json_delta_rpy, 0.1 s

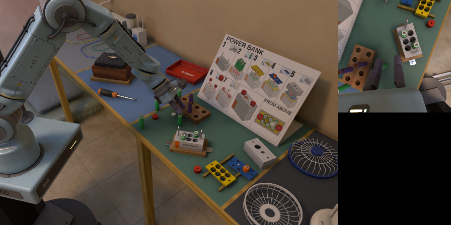R 569 259 120, 65 -12 -75, -11 -99 6, 27. Base. Camera 706 -486 725, -18 76 -63, 97 23 0

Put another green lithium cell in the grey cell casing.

{"arm": {"position": {"x": -2.1, "y": 9.0, "z": -4.1}, "rotation": {"roll": 1.2, "pitch": 2.8, "yaw": 2.6}}}
